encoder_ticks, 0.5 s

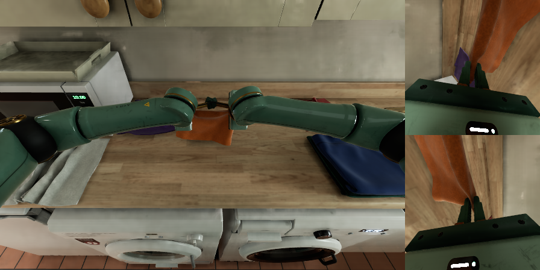R joints 82 30 -88 103 59 -91 16, 589 -102 1086, 74 1 -67, 67 0 74, 8. L joints 79 21 -84 99 58 -98 19, 587 56 1085, 75 0 -66, -66 -1 -75, 11. Torso joints 415. Base. Head 0 46. Camera 123 0 1454, 70 0 -72, 0 -100 0
2977,2385,1051,3220,2718,1009,2235,8,2943,2292,1088,3172,2710,939,2268,11,415,0,0,2048,2049,2569

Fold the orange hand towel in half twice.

2977,2385,1050,3221,2716,1008,2236,7,2943,2293,1088,3173,2709,937,2269,5,415,0,0,2048,2049,2569
